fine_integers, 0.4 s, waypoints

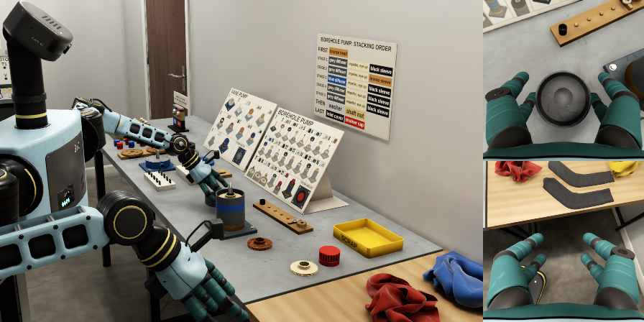R 476 -328 240, 60 22 -77, 34 -94 0, 56, tips 19 -36 131, 19 36 131, -19 36 131, -19 -36 131. L 367 648 52, 64 7 -76, 11 -99 0, 100, tips 19 58 131, 19 -58 131, -19 -50 132, -19 49 132. Base. Camera 549 -1050 708, -6 95 -30, 100 7 0
47649,-32819,24042,-28046,-4885,-10171,5649,1858,-3648,13077,1857,3620,13110,-1857,3601,13108,-1857,-3638,13115,36699,64755,5249,-29095,-1563,-10633,10020,1857,5820,13118,1857,-5820,13112,-1857,-4959,13244,-1857,4930,13228,0,0,0

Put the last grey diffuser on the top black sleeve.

47623,-32862,24041,-28032,-4879,-10180,5700,1858,-3668,13079,1857,3694,13084,-1857,3694,13086,-1857,-3612,13133,38385,59629,14544,-29334,-734,-10694,9974,1857,5841,13113,1857,-5766,13078,-1857,-3300,13332,-1857,3257,13304,3,-1,-1
